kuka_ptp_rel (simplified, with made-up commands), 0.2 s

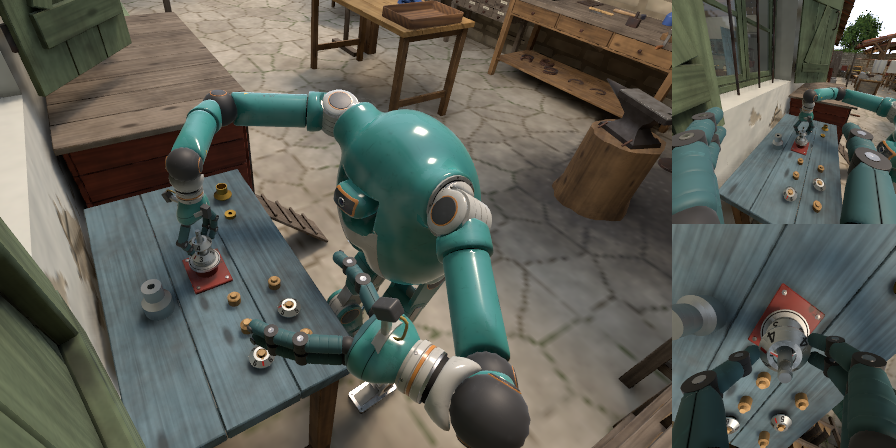R joints 96 53 -66 95 -91 95 26, 512 -136 118, 3 -3 -100, -80 -61 -1, 51, tips 0 -34 145, 12 34 147, -12 34 147. L joints 53 65 30 83 -54 90 -123, 471 359 452, 35 -93 -7, -93 -36 2, 126, tips 0 75 145, 12 -74 147, -12 -74 147. Torso joints 450. Base. Camera 612 625 852, -41 -61 -68, -86 51 6

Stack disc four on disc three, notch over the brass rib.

R: PTP_REL {A1 -0.30, A2 -0.09, A3 -0.13, A4 -0.03, A5 -0.22, A6 -0.24, A7 1.18}
R: GRIP(36.7)
